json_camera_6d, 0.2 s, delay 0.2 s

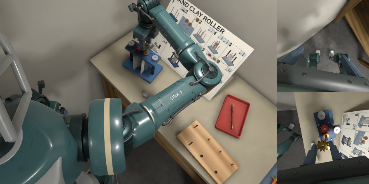R 29 -195 944, -2 45 89, 59 -71 37, 36. L -376 86 1018, -1 29 96, 99 13 -3, 110. Base. Camera 981, 3 -45 -89
{"right": {"position": [0.029, -0.195, 0.944], "rotation": [-0.804, -0.540, 0.249, 0.594, -0.713, 0.373], "gripper": 0.036}, "left": {"position": [-0.376, 0.086, 1.018], "rotation": [0.133, -0.949, 0.286, 0.991, 0.130, -0.027], "gripper": 0.110}, "base": [0.000, 0.000, 0.000]}

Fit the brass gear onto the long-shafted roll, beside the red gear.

{"right": {"position": [0.037, -0.198, 0.969], "rotation": [-0.804, -0.539, 0.250, 0.594, -0.715, 0.368], "gripper": 0.032}, "left": {"position": [-0.377, 0.086, 1.018], "rotation": [0.133, -0.949, 0.286, 0.991, 0.131, -0.027], "gripper": 0.110}, "base": [0.000, 0.000, 0.000]}
